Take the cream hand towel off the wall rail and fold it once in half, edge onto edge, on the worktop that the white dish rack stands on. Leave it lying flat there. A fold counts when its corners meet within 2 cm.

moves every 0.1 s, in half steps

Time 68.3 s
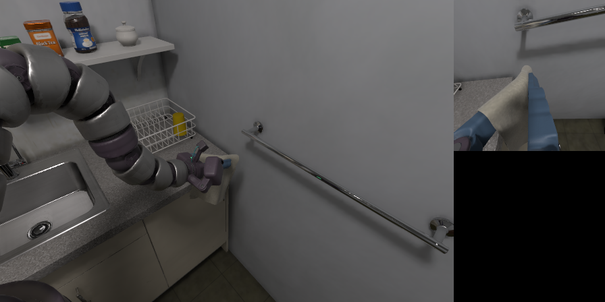C538 R500638405560542568574503433002e435547345

R497516507502492498500e443550534
R492520509502490500500
R492522509502490500500
R495514505
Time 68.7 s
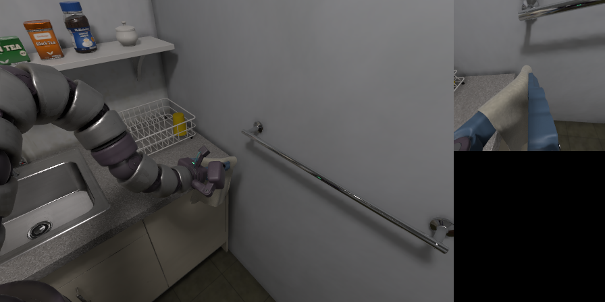C538 R498643407554542573579504439002e428556349

Re474528507
R498496498
R498496498500500498500
hold
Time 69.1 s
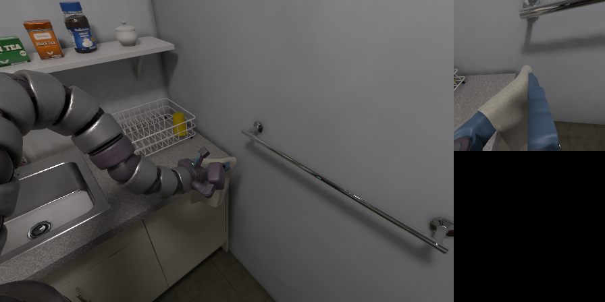C538 R498644408554541573579504439002e424560350

hold
hold
R501496496
hold
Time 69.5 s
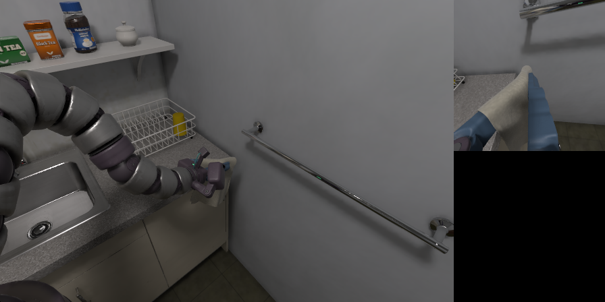C538 R498644407554541573579504439002e424560350

hold
hold
hold
hold
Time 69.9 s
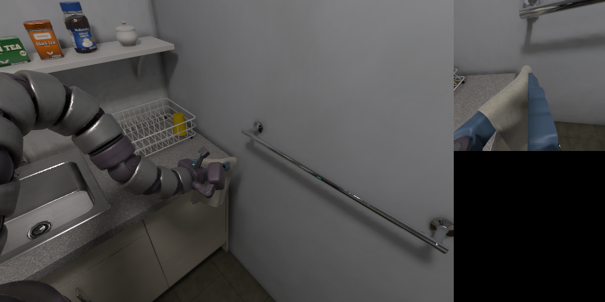C538 R498644407554541573579504439002e424560350

hold
hold
hold
hold
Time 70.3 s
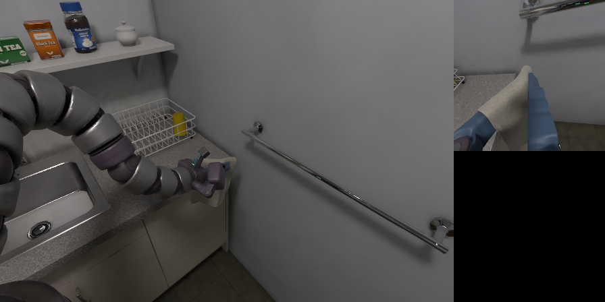C538 R498644407554541573579504439002e424560350

hold
hold
hold
hold
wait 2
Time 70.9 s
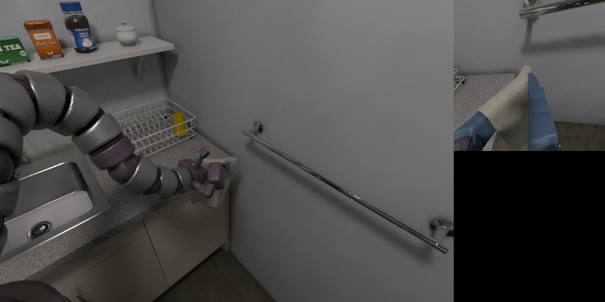C538 R498644407554541573579504439002e424560350

R494500509504494503500
R490504522506490503500
R485508536507486503500
R477512544509482504500
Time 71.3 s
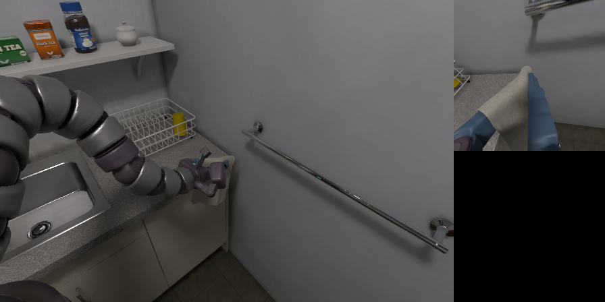C538 R496645412549540577583507444002e425563351

R470514549509482504500
R468514551508484502500
R466510548504488499500
R466508548503492496500
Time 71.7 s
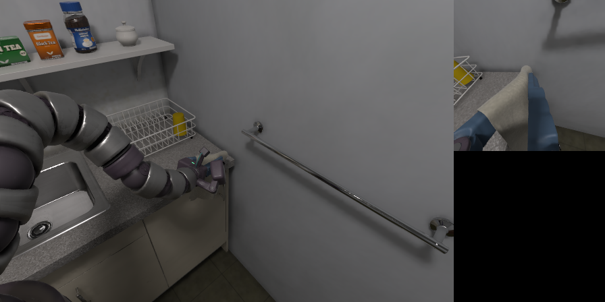C538 R489649423540537584588511454002e424571353

R462506550498498487500
R460508547494502477500e448520525
R459510545491504472500e448516527
R456510549489506471500e449512531
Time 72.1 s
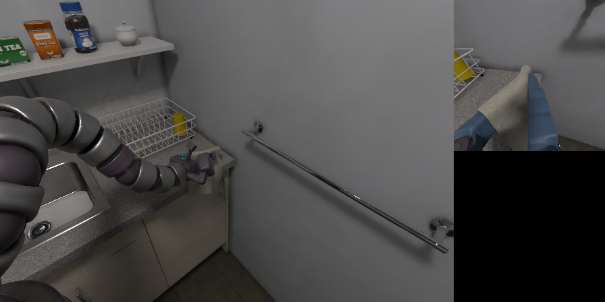C538 R481652434545533583588496453002e414576358

R456508547489504471500e454514526
R457512545487502473500e466520526
R454512548485494475500e480514521
R451512552481488474500e490510519
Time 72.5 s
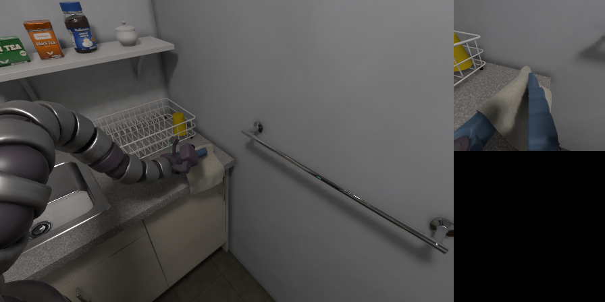C538 R472655445553530579584473453002e406579363

R449514553479484473500e498512520
R447518553477482471500e500512522
R447516555479482472500e501510529
R451514552479484473500e501510529
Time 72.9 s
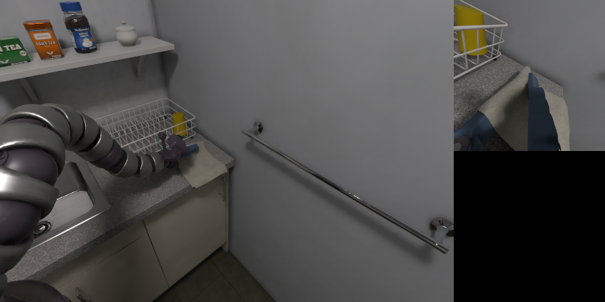C538 R461659457552532579580449468002e405582369

R452514550480486476500
R457512545482486478500
R467506532487488483500
R478500520492490488500
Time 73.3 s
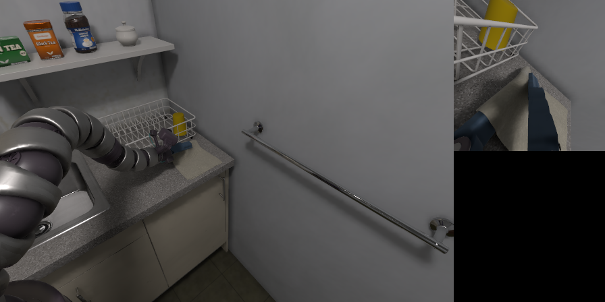C538 R452663467551534579572433482002e403584374

R488498508
R498498502498498498500
hold
R501496496
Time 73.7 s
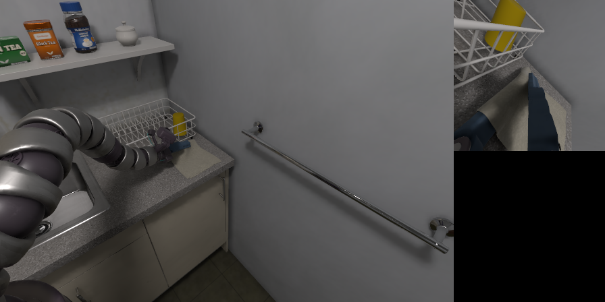C538 R451663468550534580571431485002e403585375

hold
hold
R500496498495494505500
R500496498490488510500
R501496496485484515500
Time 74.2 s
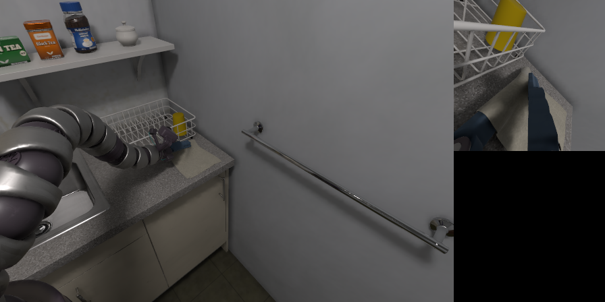C538 R451663468545539580574433490002e406582374

R500496498482480519500
R500496500482478521500
R500500498480478521500
R498502498480478521500
